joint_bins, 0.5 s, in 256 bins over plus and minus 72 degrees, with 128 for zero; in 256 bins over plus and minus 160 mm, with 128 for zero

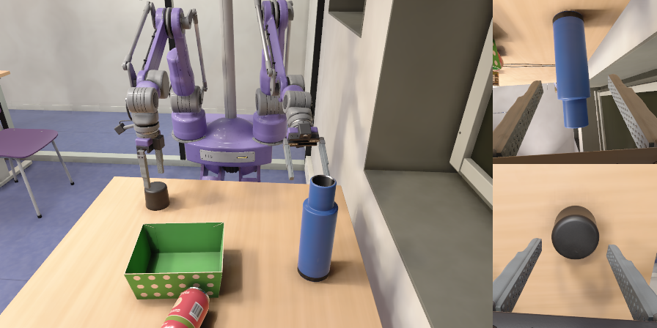R joints -2 15 107 0 81 -80, 461 -160 100, 0 0 -100, -99 15 0, 80. L joints 12 3 118 9 23 -9, 557 289 181, 84 13 -52, -15 99 0, 80. Torso joints 263. Camera 1368 196 634, -88 -7 -47, -8 100 0

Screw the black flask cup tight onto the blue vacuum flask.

128 128 128 128 128 128 255 125 147 139 119 117 139 255 128
